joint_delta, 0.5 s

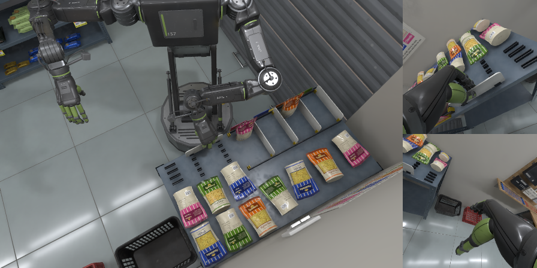R joints 83 93 -67 121 88 -69 19, 401 -380 244, -1 1 -100, 98 19 -1, 96, tips 15 -12 123, 21 106 124, 4 106 125, -13 107 122, -28 104 102. L joints 68 22 -86 104 32 -101 103, 492 69 55, 2 2 -100, -89 -45 -3, 0, tips 15 -39 125, 24 -54 126, 7 -54 126, -10 -41 66, -22 -39 59. Torso joints 462. Base. Camera 915 100 1170, -39 -4 -92, 1 100 -4

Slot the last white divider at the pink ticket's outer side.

Rt500500500i500500500m500500500r500500500l500500500 L549501535528554451484501t500494497i499501498m500500499r500500495l501500497 B500500500
